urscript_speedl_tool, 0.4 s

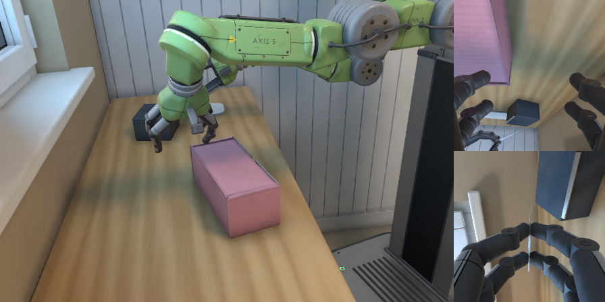R -134 362 1102, -92 40 -4, 40 92 4, 0, tips 18 -5 146, 18 7 146, -18 5 146, -18 -7 146. L -118 357 765, -20 87 46, -94 -3 -35, 84, tips 18 50 146, 18 -50 146, -18 -50 146, -18 50 146. Base. Camera 1326, -3 46 89, 100 6 0

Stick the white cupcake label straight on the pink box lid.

speedl(in_tool([-0.229, -0.031, -0.075, -0.28, -0.68, -0.36]), a=5) # right
rq_move(255) # right
set_thumb([0.000, 0.000, 0.000]) # right
set_index([0.000, 0.000, 0.000]) # right
set_middle([0.000, 0.000, 0.000]) # right
set_ring([0.000, 0.000, 0.000]) # right
speedl(in_tool([0.000, 0.000, 0.000, 0.00, 0.00, 0.00]), a=5) # left
rq_move(84) # left
set_thumb([0.000, 0.000, 0.000]) # left
set_index([0.000, 0.000, 0.000]) # left
set_middle([0.000, 0.000, 0.000]) # left
set_ring([0.000, 0.000, 0.000]) # left
set_base([0.000, 0.000, 0.000])
